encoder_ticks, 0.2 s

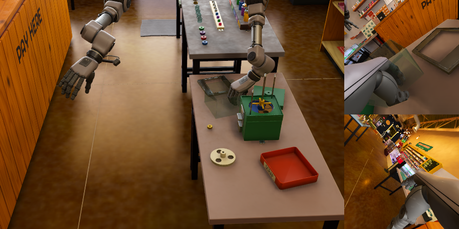R joints 25 6 67 156 37 -161, 685 -274 284, 31 -29 -90, 92 -15 37, 96, tips 15 -12 123, 26 105 124, 5 106 125, -16 106 122, -40 102 103. L joints -16 18 72 66 -55 -101, 215 299 26, 0 -2 -100, -38 93 -2, 24, tips 15 -27 124, 22 -66 126, 5 -66 125, -13 -67 121, -32 -67 110. Torso joints 672. Base. Camera 1967 384 1179, -79 -18 -58, -22 98 -1
2332,2111,2807,3823,2468,218,96,15,-12,123,26,105,124,5,106,125,-16,106,122,-40,102,103,1866,2247,2864,2803,1419,897,24,15,-27,124,22,-66,126,5,-66,125,-13,-67,121,-32,-67,110,672,0,0,2048

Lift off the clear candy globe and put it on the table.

2331,2111,2807,3823,2468,218,96,15,-12,123,26,105,124,5,106,125,-16,106,122,-40,102,103,1860,2250,2877,2801,1417,906,24,15,-28,124,22,-67,125,5,-67,126,-13,-67,121,-32,-67,110,672,0,0,2048
